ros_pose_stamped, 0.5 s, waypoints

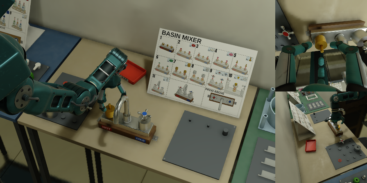R 543 60 124, -23 -15 -96, -37 -90 23, 58, tips 0 -38 152, 32 19 153, -32 19 152. Base. Camera -327 -645 1383, 57 37 -73, 55 -84 0
pose: {position: {x: 0.5425, y: 0.0599, z: 0.1244}, orientation: {x: 0.970, y: -0.199, z: -0.099, w: 0.099}}
gripper: {position: 0.0585}
thumb: {thumb_x: 0.0000, thumb_y: -0.0380, thumb_z: 0.1524}
index: {index_x: 0.0323, index_y: 0.0186, index_z: 0.1525}
middle: {middle_x: -0.0323, middle_y: 0.0187, middle_z: 0.1524}
base: {forward: 0.0000, left: 0.0000, turn_left: 0.000}

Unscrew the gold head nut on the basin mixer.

pose: {position: {x: 0.5429, y: 0.0590, z: 0.0903}, orientation: {x: 0.970, y: -0.200, z: -0.096, w: 0.103}}
gripper: {position: 0.0587}
index: {index_x: 0.0316, index_y: 0.0178, index_z: 0.1524}
middle: {middle_x: -0.0316, middle_y: 0.0183, middle_z: 0.1523}
